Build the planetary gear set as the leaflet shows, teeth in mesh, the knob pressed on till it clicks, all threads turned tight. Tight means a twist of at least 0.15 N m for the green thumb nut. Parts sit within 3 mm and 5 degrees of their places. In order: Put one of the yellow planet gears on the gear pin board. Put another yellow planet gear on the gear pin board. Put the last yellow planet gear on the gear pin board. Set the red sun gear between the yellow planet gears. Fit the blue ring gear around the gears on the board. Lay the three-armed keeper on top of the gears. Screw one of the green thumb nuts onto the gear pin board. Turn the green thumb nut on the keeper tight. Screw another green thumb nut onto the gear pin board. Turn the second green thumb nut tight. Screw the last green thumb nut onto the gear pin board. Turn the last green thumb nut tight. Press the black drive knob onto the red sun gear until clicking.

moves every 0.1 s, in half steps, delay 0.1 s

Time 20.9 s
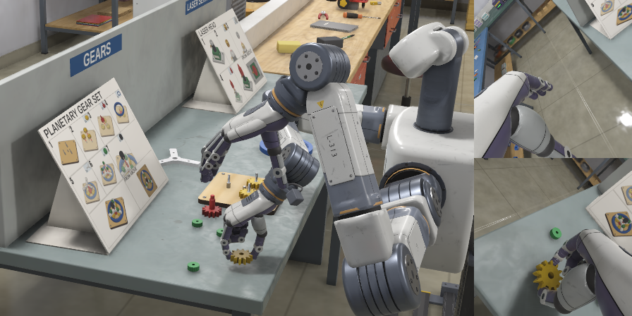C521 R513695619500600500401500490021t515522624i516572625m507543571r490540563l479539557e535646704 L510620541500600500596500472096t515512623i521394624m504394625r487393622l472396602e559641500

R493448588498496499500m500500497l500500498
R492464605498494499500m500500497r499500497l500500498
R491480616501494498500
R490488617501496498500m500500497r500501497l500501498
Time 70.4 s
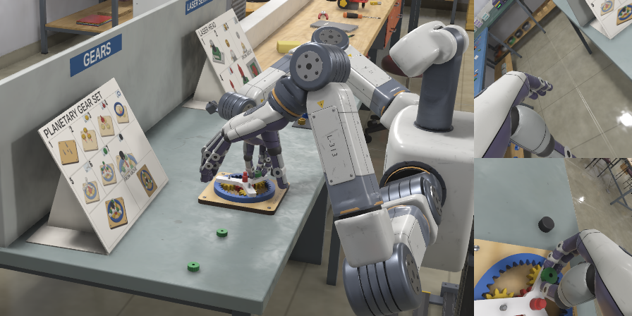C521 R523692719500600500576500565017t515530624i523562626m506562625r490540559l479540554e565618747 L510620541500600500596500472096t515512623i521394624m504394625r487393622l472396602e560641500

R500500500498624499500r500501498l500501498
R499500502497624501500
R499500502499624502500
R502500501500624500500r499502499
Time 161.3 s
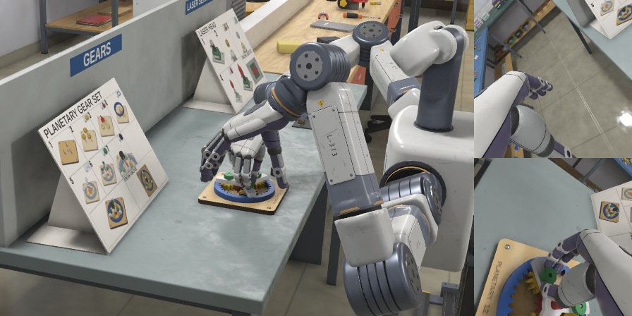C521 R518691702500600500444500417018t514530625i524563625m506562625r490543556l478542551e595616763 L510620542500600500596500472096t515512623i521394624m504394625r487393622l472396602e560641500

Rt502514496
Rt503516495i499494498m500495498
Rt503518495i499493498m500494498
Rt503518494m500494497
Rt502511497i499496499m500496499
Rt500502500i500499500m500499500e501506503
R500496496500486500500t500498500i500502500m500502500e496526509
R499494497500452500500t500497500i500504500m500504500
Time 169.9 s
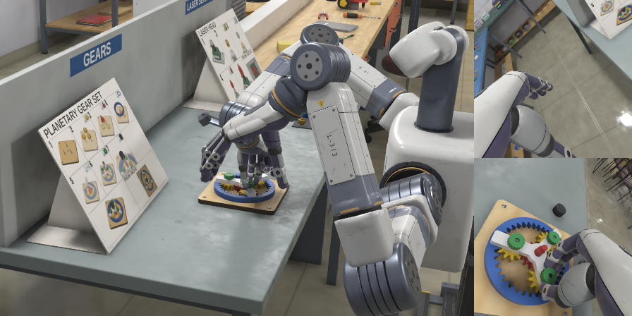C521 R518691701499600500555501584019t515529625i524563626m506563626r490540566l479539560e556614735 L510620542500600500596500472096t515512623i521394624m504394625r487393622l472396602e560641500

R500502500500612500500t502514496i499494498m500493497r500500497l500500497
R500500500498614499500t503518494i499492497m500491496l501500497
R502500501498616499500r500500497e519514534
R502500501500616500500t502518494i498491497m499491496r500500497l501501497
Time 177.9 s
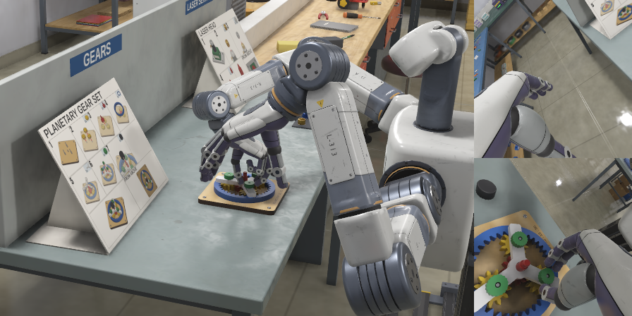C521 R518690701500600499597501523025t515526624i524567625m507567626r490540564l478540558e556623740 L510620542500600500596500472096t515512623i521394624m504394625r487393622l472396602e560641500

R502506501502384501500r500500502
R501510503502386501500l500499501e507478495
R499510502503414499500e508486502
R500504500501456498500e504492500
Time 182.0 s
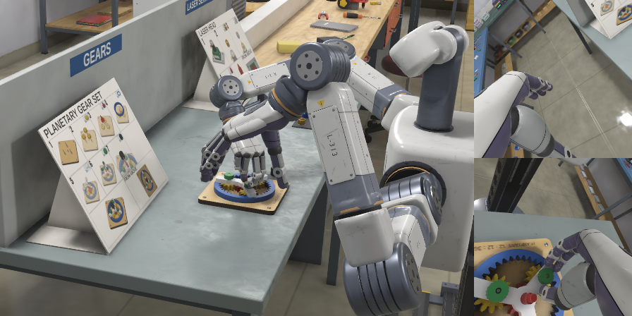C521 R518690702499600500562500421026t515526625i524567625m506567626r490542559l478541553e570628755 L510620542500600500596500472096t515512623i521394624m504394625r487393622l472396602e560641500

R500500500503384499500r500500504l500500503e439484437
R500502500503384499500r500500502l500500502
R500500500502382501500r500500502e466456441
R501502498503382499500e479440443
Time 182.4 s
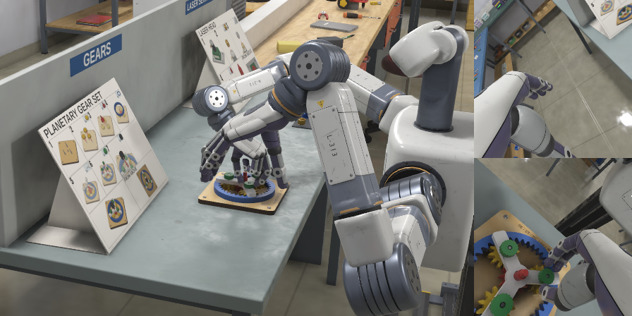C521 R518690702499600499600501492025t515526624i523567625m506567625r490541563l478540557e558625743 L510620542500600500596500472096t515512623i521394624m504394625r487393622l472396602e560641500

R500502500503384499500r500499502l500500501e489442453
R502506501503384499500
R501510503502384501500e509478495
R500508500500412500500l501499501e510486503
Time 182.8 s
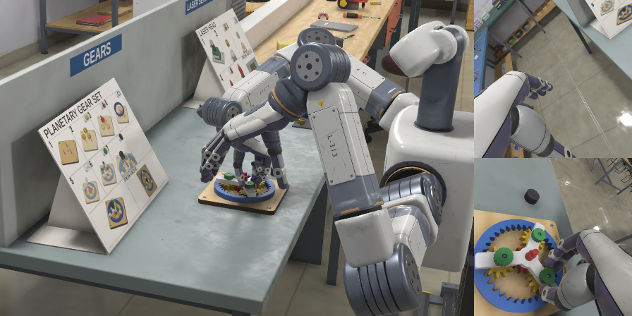C521 R518691701500600500573500568025t515526624i523567625m506567625r490540566l478540559e555616735 L510620541500600500596500472096t515512623i521394624m504394625r487393622l472396602e560641500

R500504500500460500500
hold
hold
hold
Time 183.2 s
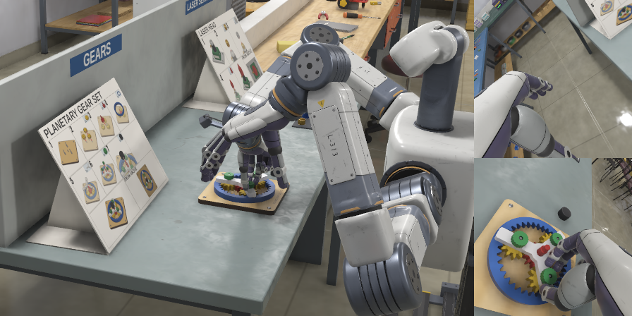C521 R518692701500600499541501591025t515526624i523567625m506567625r490540566l479539560e557614735 L510620542500600500596500472096t515512623i521394624m504394625r487393622l472396602e560641500

R500500500500504500500t500504500i500495500m500496500
R500498500500514500500
R500500500500548500500t500504500i500495500m500496500
R500500500500584500500t500499500i500495500m500495500
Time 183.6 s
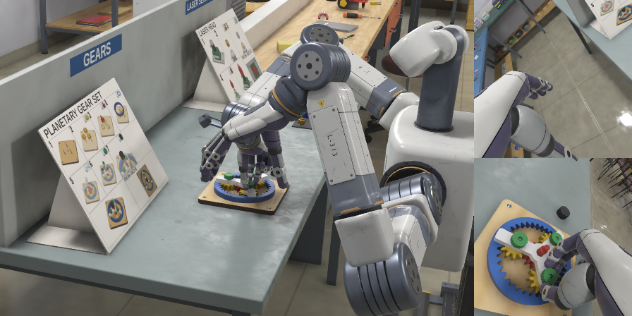C521 R518692702500600499545501589021t515528624i523564625m506564625r490540566l479539560e556614735 L510620542500600500596500472096t515512623i521394624m504394625r487393622l472396602e560641500

R500500500500604500500t501502500i500498500m500499500e491516500
R500500500500612500500t502509497i499496498m500497498r500500498l500500498
R501502498500614500500t503516495i499494497m500494496r500500497
R500502500498616499500t503517495i499492497m500492496l501500497e520514532
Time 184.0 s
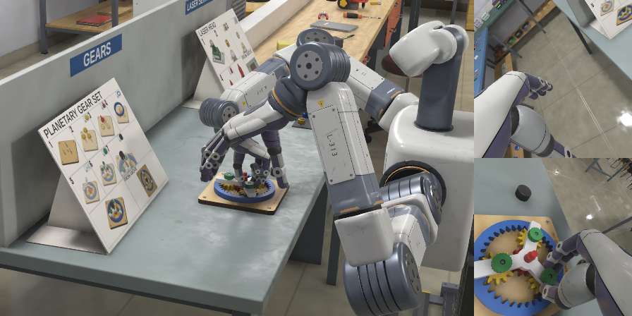C521 R518691702499600500591501541019t514529624i524562626m506564626r490540566l479539559e555617736 L510620542500600500596500472096t515512623i521394624m504394625r487393622l472396602e560641500

R500500500498616499500r500500497l501501497
R500498500500614500500t501515496r500500497
R500498500500614500500r500500497l500500498
R500500500499616502500r500500497l500500498e569512569
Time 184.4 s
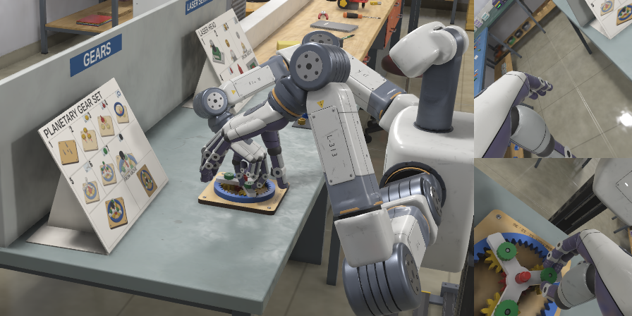C521 R518692701500600501592500460017t515531624i524562625m506563624r490540562l479540556e561620743 L510620542500600500596500472096t515512623i521394624m504394625r487393622l472396602e560641500

R502500501499616502500
R502498501499614502500i498491497r500501497l500501498e587510564
R500500500500616500500e593514560
R500500500500614500500e593512551
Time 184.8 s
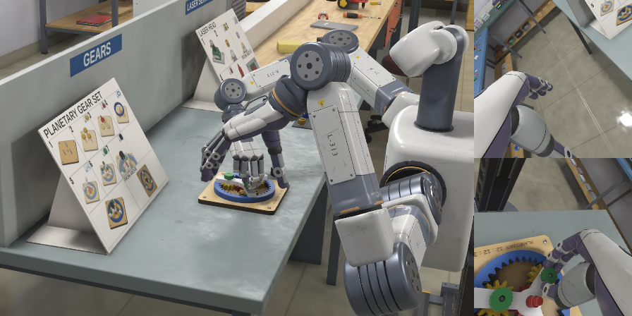C521 R518692702500600501533501406017t515531624i524562625m506563625r490540559l479540553e576621757 L510620542500600500596500472096t515512623i521394624m504394625r487393622l472396602e560641500

R500498500499610502500r499501499l500501498
R498498499499604502500
R498498499497572501500
R498498499497530501500r500501499
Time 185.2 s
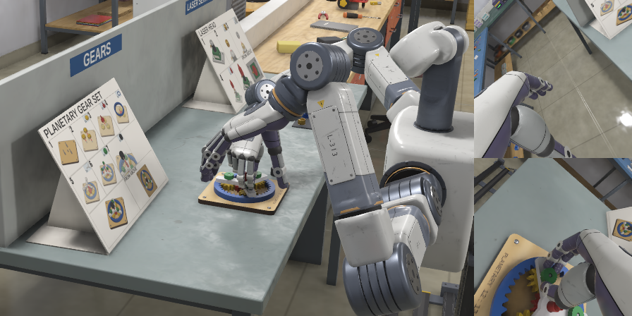C521 R518692702501600501456501410017t515530624i524562625m506563624r490541557l478541551e593619764 L510620542500600500596500472096t515512623i521394624m504394625r487393622l472396602e560641500

hold
hold
Rt503516495i498492498m499493498r500501499l500501500
Rt502510498i499495499m500496499r500501500
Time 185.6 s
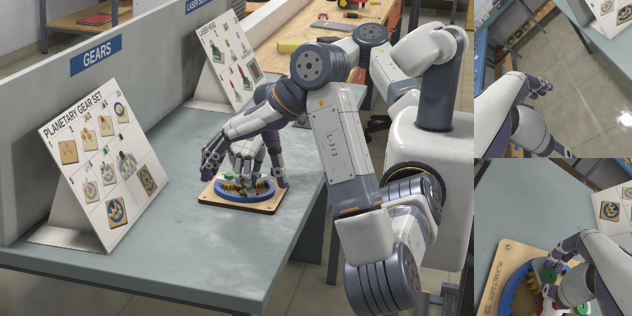C521 R518692701501600499444500417017t515530624i524561625m506563624r490542556l478541551e595617763 L510620542500600500596500472096t515512623i521394624m504394625r487393622l472396602e560641500

R500498500502500501500t500502500i500499500m500499500r500499500l500499500
R498496499502486501500t499498500i500502500m500502500r500499500l500499500e496522509
R500494500500450500500t499497499i500503499m500503499
R499492502500420500500
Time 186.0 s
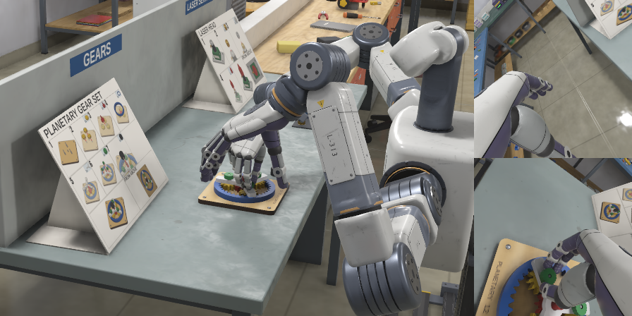C521 R518691701500600501447500415020t515528625i524562625m506563625r490542556l478541551e595618764 L510620541500600500596500472096t515512623i521394624m504394625r487393622l472396602e560641500

R499494502500400500500t500499500i500501500
R498494499501388498500
R499498497499386497500
R501500498499384497500i500501500m500500501r500499504l501498502
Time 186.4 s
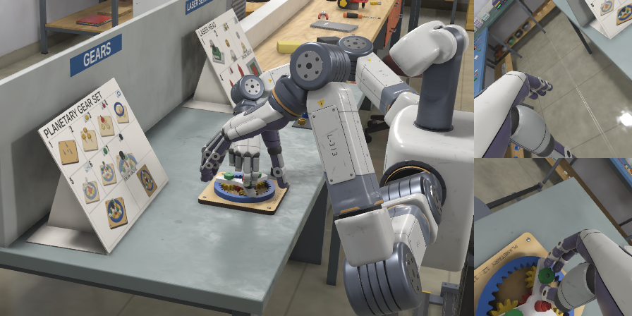C521 R518690702499600501510501401024t515526624i524565625m506566624r490542556l478541551e582626762 L510620542500600500596500472096t515512623i521394624m504394625r487393622l472396602e560641500

R501500498501384498500i500502500m500501501r500499503l501499505e415500441
R501500498502382501500r500499507l501499504e419484432
R501500498503382499500
R500500500503384499500i499501500r500499503l500500503
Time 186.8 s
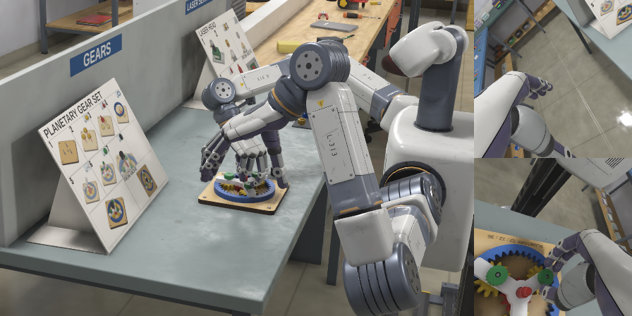C521 R518690701499600499581500441025t515526624i524566625m506566625r490540560l478540555e565627751 L510620542500600500596500472096t515512623i521394624m504394625r487393622l472396602e560641500

R500502500503384499500r500500502l500500503e455480445
R500502500503386499500r500500502e470452443
R500502500502384501500l500500502e483434443
R500504500502384501500r500500502e495446460
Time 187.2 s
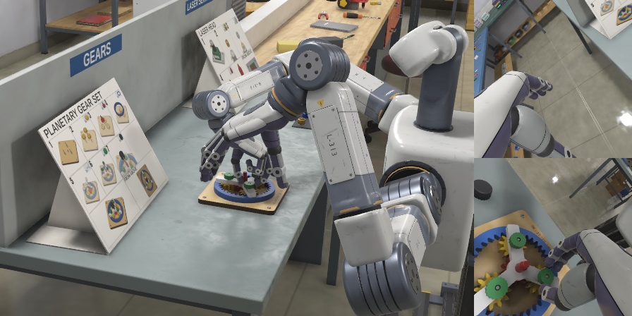C521 R518690701499600499600501509025t515526624i523567625m506567625r490540564l478540558e556622740 L510620542500600500596500472096t515512623i521394624m504394625r487393622l472396602e560641500

R502506501502384501500
R501510503503390499500
R499508502502426501500
R500504500500470500500
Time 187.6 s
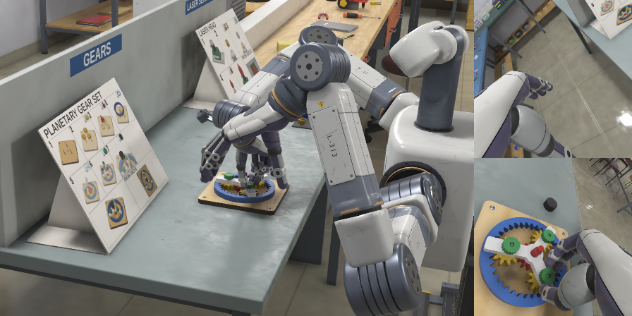C521 R518691701500600500553500585025t515526624i523567625m506567625r490540566l478539559e556615735 L510620541500600500596500472096t515512623i521394624m504394625r487393622l472396602e560641500

hold
hold
hold
R500500500500504500500t500505500i500496500m500495500
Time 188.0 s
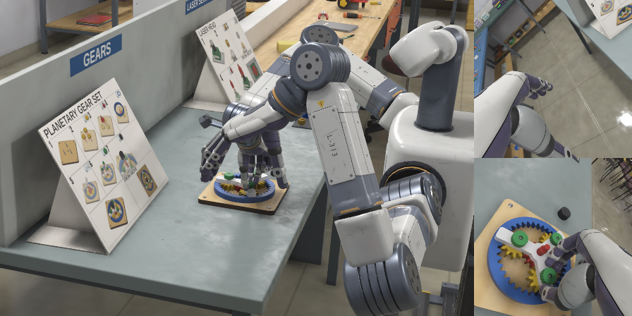C521 R518692701500600499541501591025t515526624i523567625m506567625r490540566l478539559e557615736 L510620542500600500596500472096t515512623i521394624m504394625r487393622l472396602e560641500

R500500500500514500500
R500500500500548500500t500505500i500496500m500495500e492502489
R500500500500584500500t501499500i500495500m500500499
R497500501500606500500t501504499i500499500m500498499
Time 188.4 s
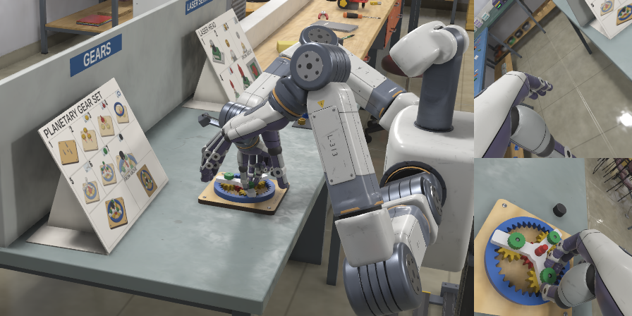C521 R518692701500600499554501584020t514529625i523564625m506563626r490540566l478539559e556615735 L510620542500600500596500472096t515512623i521394624m504394625r487393622l472396602e560641500

R499500502500612500500t502511497i499497499m500495498r500501498l501500499
R500500500500614500500t502517495i499494497m499491497r500500497l501500497e507514519
R500500500500614500500t503518495i499492498m499491497
R500500500500616500500t502517495i499493498r500500497
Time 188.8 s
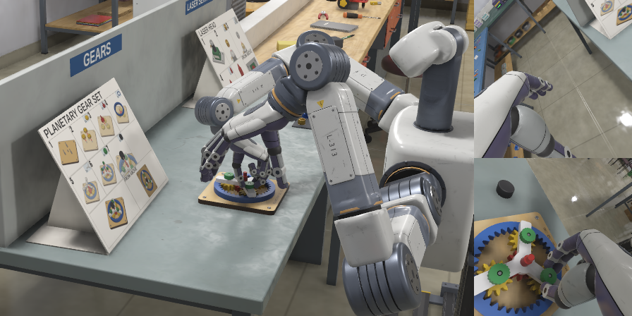C521 R518692701500600500598500521018t514530624i523563625m506563625r490540565l479540558e555618737 L510620542500600500596500472096t515512623i521394624m504394625r487393622l472396602e560641500

R502500501498616499500i499492498m500491497r500500497l501500498
R502500501497614501500r500500497l501501498e555498556
R500500500499614502500r500500497l500501498e567506563
R500500500500614500500
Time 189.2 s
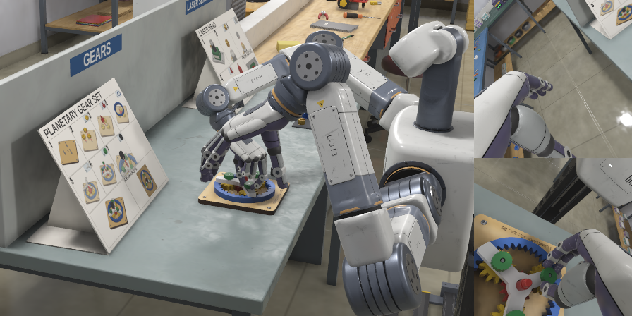C521 R518692702500600500581500442017t515531624i524563625m506563625r490540561l479540555e564620747 L510620542500600500596500472096t515512623i521394624m504394625r487393622l472396602e560641500

R500500500500616500500r500501497l500500498e588514567
R500500500500614500500e593512560
R500500500499614502500l500501498e596516555
R500498500499612502500r499501498
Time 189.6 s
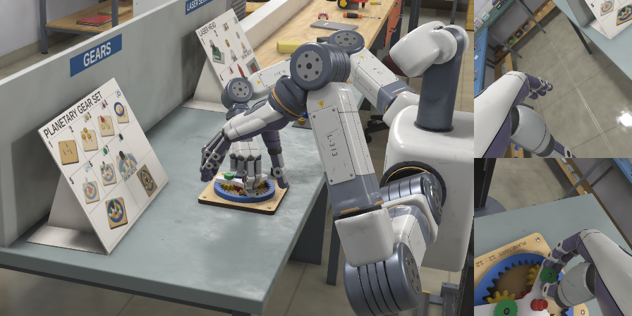C521 R518692702501600501513501401017t515531624i524562625m506562625r491541558l479540553e581622759 L510620542500600500596500472096t515512623i521394624m504394625r487393622l472396602e560641500

R500498500499604502500
R498498499499570502500
R498498499499532502500t501516495r500502499l500500499
hold
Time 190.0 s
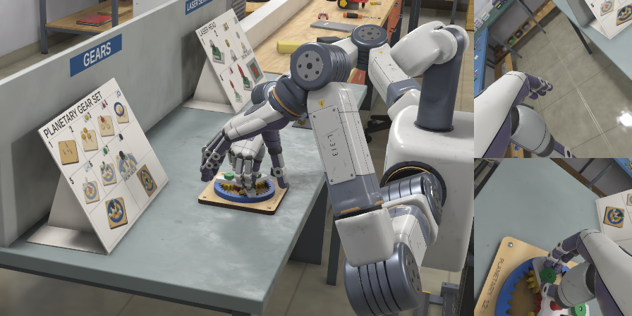C521 R518692702500600500450500413017t515531624i524562625m506562625r490542556l478542552e595618764 L510620542500600500596500472096t515512623i521394624m504394625r487393622l472396602e560641500

R498498499500500500500
hold
Rt500510497i499496498m500495498
Rt500502500i500499500m500499500
R498496499500486500500t500498500i500502500m500502500e495522506
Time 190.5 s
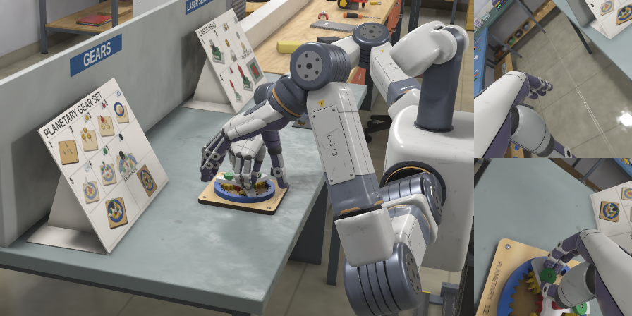C521 R518692702500600500444500417017t515530624i524562625m506562625r490543556l478542551e595617763 L510620542500600500596500472096t515512623i521394624m504394625r487393622l472396602e560641500

R500492500500450500500t500497500i500504500m500504500
R501492503501420498500
R500494500501398498500
R499496497501388498500m500502500r500498504l501498502
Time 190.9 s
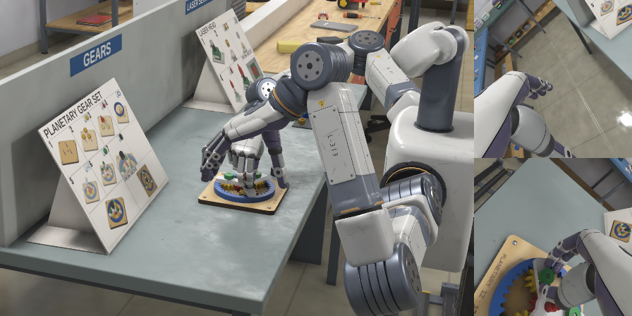C521 R518690702500600501472500404024t515527625i524566625m506566626r490543556l478542551e591623764 L510620542500600500596500472096t515512623i521394624m504394625r487393622l472396602e560641500

R499498497500384500500l501498505
R501500498498384499500r500498507l500499504
R503502499501384498500r500500504l500499503e412504442
R500502500501384498500r500500502l500501503e419488434
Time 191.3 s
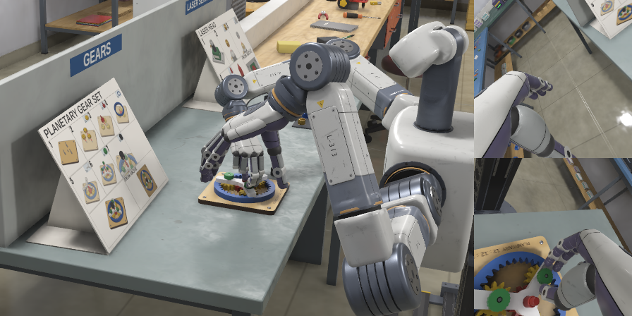C521 R518689702499600500550500413025t515526624i524566625m506567626r490541560l479540555e573628757 L510620542500600500596500472096t515512623i521394624m504394625r487393622l472396602e560641500

R500500500503384499500r500500502
R500500500503384499500l500500503
R501500498503384499500r500500502e454478443
R500502500503382499500r500500502e467452440
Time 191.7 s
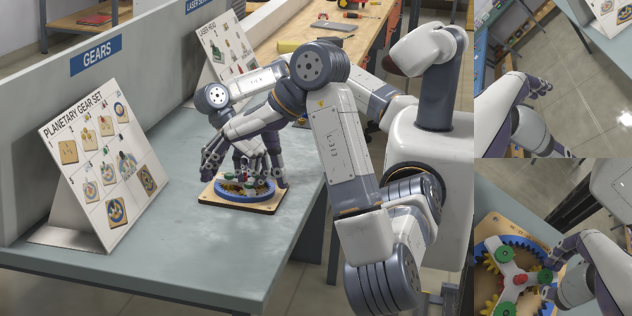C521 R518690701499600499597501477025t515526624i524566625m506567626r490541564l478540558e560626745 L510620541500600500596500472096t515512623i521394624m504394625r487393622l472396602e560641500

R500502500504382500500e481436442
R502504501504384502500r500499501l501500501e493446459
R502508501502384501500
R501510503501390498500
